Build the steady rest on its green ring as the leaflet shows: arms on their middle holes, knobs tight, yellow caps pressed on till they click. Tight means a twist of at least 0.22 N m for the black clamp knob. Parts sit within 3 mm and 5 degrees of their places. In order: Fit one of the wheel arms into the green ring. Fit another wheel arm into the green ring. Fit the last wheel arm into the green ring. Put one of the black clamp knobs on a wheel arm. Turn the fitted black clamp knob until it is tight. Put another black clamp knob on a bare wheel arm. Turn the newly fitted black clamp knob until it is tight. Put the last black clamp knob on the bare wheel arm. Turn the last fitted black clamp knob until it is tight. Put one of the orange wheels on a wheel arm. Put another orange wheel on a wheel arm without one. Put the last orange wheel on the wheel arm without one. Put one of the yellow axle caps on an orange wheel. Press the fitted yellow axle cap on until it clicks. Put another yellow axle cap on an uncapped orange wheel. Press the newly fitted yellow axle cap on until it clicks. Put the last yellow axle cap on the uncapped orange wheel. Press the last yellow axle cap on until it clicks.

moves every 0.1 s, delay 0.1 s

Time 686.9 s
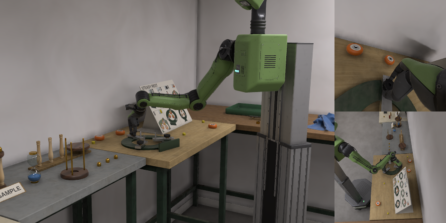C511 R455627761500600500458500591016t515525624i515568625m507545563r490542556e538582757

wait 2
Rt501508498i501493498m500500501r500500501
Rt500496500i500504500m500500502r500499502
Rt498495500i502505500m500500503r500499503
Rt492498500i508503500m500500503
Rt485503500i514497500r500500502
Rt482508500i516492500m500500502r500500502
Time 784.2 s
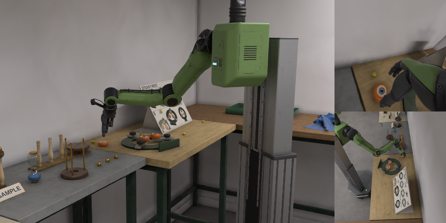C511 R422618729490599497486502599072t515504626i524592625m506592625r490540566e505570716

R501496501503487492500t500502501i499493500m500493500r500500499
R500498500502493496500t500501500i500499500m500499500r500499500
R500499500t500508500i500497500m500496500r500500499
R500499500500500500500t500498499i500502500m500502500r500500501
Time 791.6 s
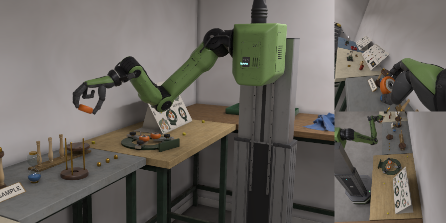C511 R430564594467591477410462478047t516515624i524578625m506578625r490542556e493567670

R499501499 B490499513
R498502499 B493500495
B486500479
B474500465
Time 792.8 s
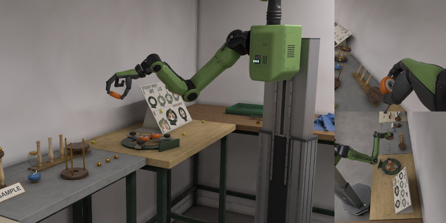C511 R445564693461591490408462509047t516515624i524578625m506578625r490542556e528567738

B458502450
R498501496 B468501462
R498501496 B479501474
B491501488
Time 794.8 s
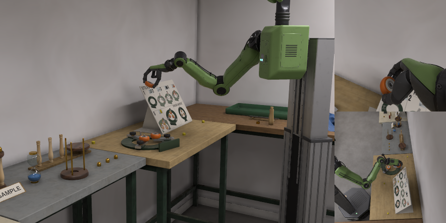C511 R476564792461591510423462552047t516515624i524578625m506578625r490542556e576567795

R489525490499496493500
R485536483499495490500
R484542478499493489500
R485545474499491489500
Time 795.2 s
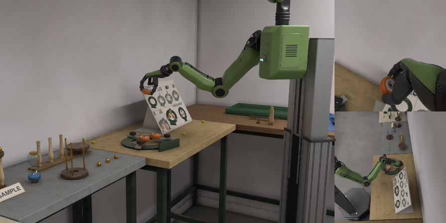C511 R472577787471596506416472547047t516515624i524578625m506578625r490542556e573569788

R488543471499490489500
R491541467499490490500
R492539463499489490500
R494537460499489490500
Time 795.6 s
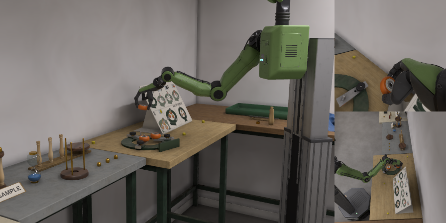C511 R468596773487599502407487534047t516515624i524578625m506578625r490542556e568572775

R497535460499489491500t500521496i498489498r500501500
R499528466499490494500
R500519474499493496500
R500509485500496498500
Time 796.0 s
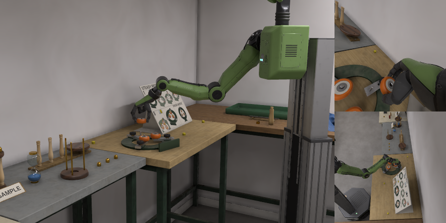C511 R467609758499600500402499520047t515515624i523577625m506578625r490543556e564572763

hold
R500500499500500500500
hold
R500500498
R500503495500499500500
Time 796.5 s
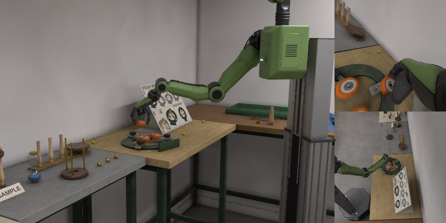C511 R467611755500600500401500517047t515515624i523577625m506578625r490543556e564571761

R499506492500498500500
R498509490500496500500
R498511488500496500500
R499510491500497500500
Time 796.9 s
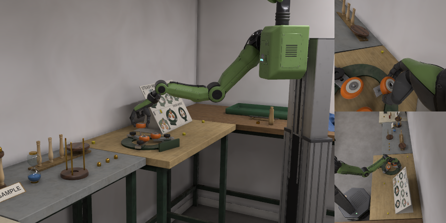C511 R466614752500600500401500513047t515515624i523577625m506578625r490543556e563571759

R500507496
R500504499
hold
hold
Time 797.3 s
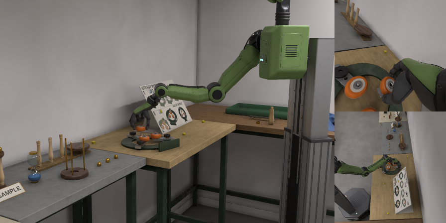C511 R466617750500600500401500511047t515515624i523577625m506578625r490543556e563571758

hold
Rt502521496
R500499500
hold
R500499501
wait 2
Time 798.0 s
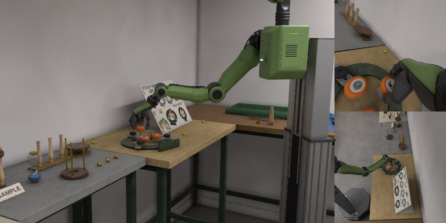C511 R466617750500600500401500511047t515515624i523577625m506578625r490543556e563571758

hold
R501501499
R501503499
R500505499
R500505500
R500505500500499500500
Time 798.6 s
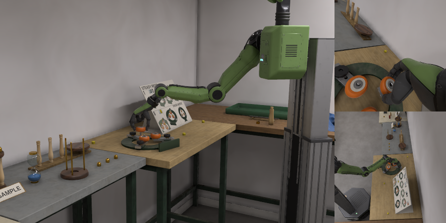C511 R466618750500600500401500511047t515515624i523577625m506578625r490543556e563571758

R501507499
R500506499
R500506499
R501505499
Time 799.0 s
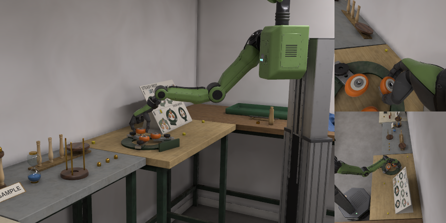C511 R466621750500600500401500510047t515515624i523577625m506577625r490543556e563571757

R501505499
R500506500
R500506499
R500505499
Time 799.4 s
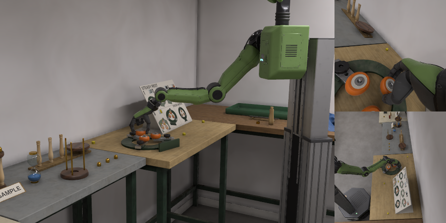C511 R466623750500600500401500510047t515515624i523577625m506577625r490543556e563571757

R501505499
R501505499
R500504499
hold
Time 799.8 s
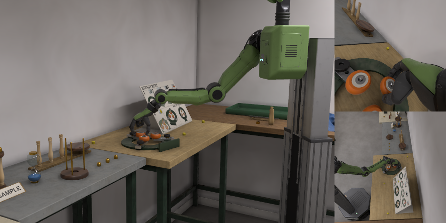C511 R466625750500600500401500510047t515515624i523577625m506578625r490543556e563571757

hold
Rt502514498i499493499m500493498
Rt500503500i500498500m500498500
R501502500t500499500i500501500m500501500
Rt500498500i500503500m500502500
Rt500497500i500504500m500503500
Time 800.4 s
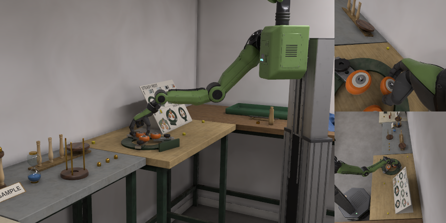C511 R466626750500600500401500510050t515513624i523579625m506579625r490543556e563571757

Rt500497500m500503500
hold
Rr500499502
Rr500499505
Ri500501500r500497506
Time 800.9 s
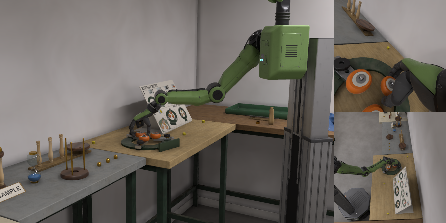C511 R466626750500600500401500510056t514510624i523582625m506582625r490543556e563571757

R499495500r500498506
R499485500r500499505
R500476500
R501473500500501500500r500500502
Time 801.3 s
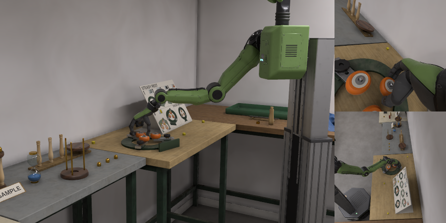C511 R466623750500600500401500510057t514510624i523583625m506582625r490540564e563571757

R501477500
R500488499r500500501
hold
hold
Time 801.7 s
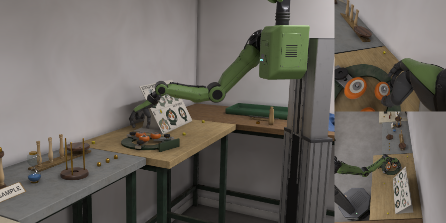C511 R466614750500600500401500511057t514510624i523583625m506582625r490540566e563571758

R500499500
R500499500
R499500503500501502500t501506500i500494500m500494500
R494503512500502508500t501509500i500491500m500492500
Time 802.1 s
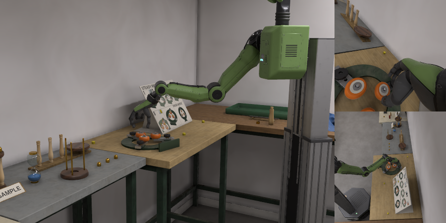C511 R466614750500600500401500511057t514510624i523583625m506582625r490540566e563571758

R491504522499503515500t501511499i500495500m500495499r500500499
R491503530498504522500t500503500i500497500m500497500r500499500
R492498534498503527500t500503500i500495500m500496500r500500501
R496493532498500528500t499502501i500495500r500500501
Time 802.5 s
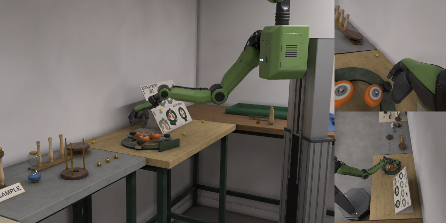C511 R462615758479598499403480516041t516520624i523576625m506576625r490540566e569575764

R501488528497498527500m500496500
R507484523497496527500t500507499i500497499m500497499r500500499
R513481518496493526500t500501500i501500500m501500500
R520478513496490525500m500500501
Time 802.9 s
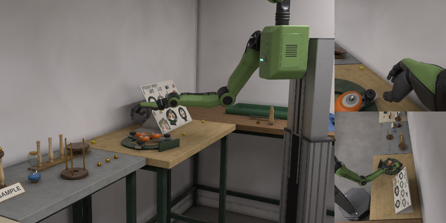C511 R461610770442582494419444515033t515522625i523571625m506571625r490540566e581580776

R525476508495488525500i500501501
R531475503495485523500t500499500
R538474498495483522500
R544475495494480520500
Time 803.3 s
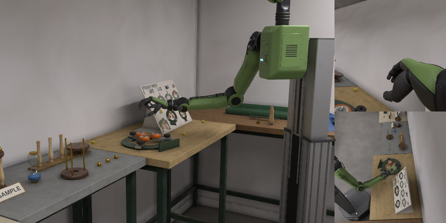C511 R470599774420555477442419507034t515522625i524571626m506571626r490540566e594581788

R548476493494479518500
R551478491494478516500
R553480491494478514500
R554483492494478512500
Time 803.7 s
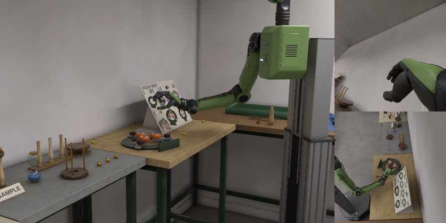C511 R490587770420530448465406501033t515522624i523571626m506571626r490540566e605578799

R554486496495478509500
R554495503497479504500
R551506513500482498500
R541519524504488491500
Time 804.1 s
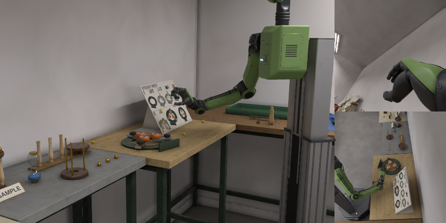C511 R511582767435517426477403498033t515522624i523571626m506571626r490540566e614572807

R530529533507495486500
R520533538510500483500
R514534541512503482500
R513533543512505482500
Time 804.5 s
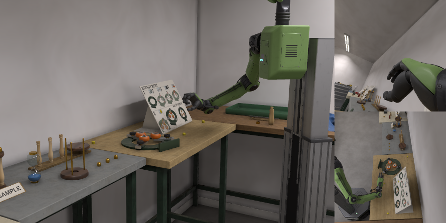C511 R529594780450534421460409486033t515522624i523571626m506571626r490540566e620563818

R514531544512506483500
R514528545513506483500
R515525546514506484500
R517523548514506484500
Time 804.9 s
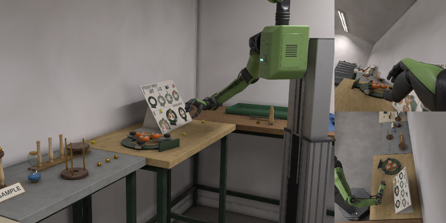C511 R535608800457560433437427475033t515522624i523571626m506571626r490540566e622553825

R518519549513506485500
R518516550514506485500
R517513550515506485500
R517509551515506486500
